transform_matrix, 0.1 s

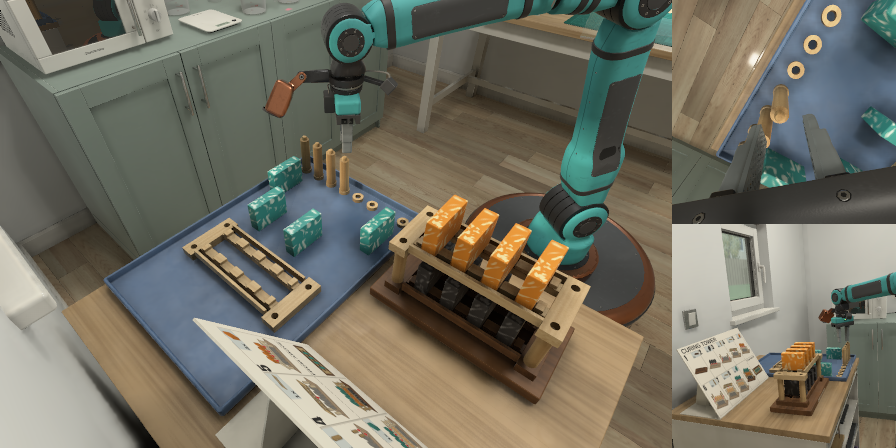R 609 -391 953, 0 0 -100, 66 75 0, 36. Camera 1153 128 1436, -50 -51 -70, -71 71 -1
matrix: -0.750 0.661 -0.002 0.609 0.661 0.750 0.005 -0.391 0.005 0.002 -1.000 0.953; gripper: 0.036

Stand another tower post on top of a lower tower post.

matrix: -0.742 0.670 -0.004 0.608 0.670 0.742 -0.002 -0.397 0.002 -0.004 -1.000 0.935
